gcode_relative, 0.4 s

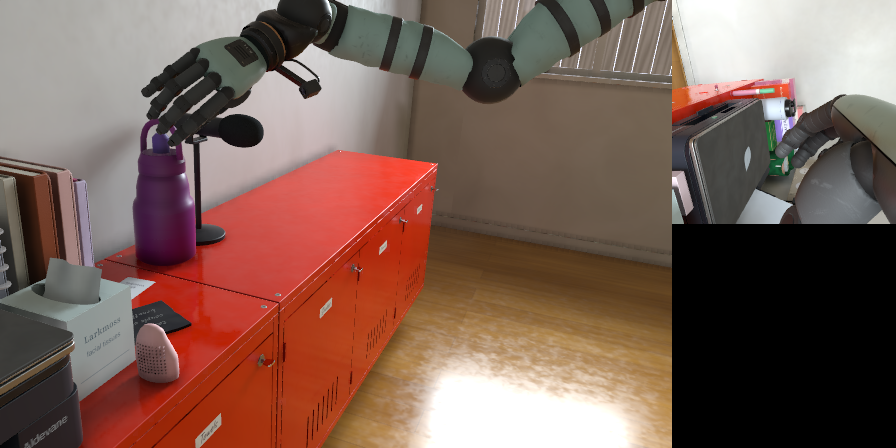R 594 418 363, 63 32 -71, -34 93 13, 66, tips 15 6 125, 24 87 126, 5 87 125, -14 87 122, -37 88 110. Base. Camera 153 1010 501, 34 -88 -33, -92 -38 5

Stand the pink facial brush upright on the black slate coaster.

G91 G1 X0.5 Y0.0 Z-35.8 A0.0 B0.0 C0.0 S66.1
